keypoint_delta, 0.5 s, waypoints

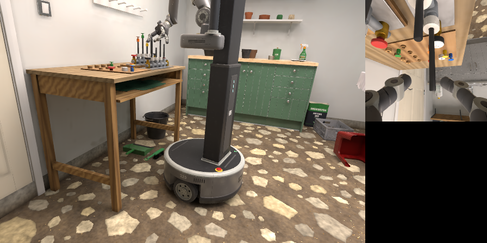R -227 -49 1726, -49 61 -63, 77 -4 -63, 49, tips 0 -38 176, 30 124 157, 0 35 178, -30 125 157. Base. Camera 999, 1 32 95, 100 -5 0

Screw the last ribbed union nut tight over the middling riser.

R438510301511545591479544551t500499500i500500501m500500500 B500500500
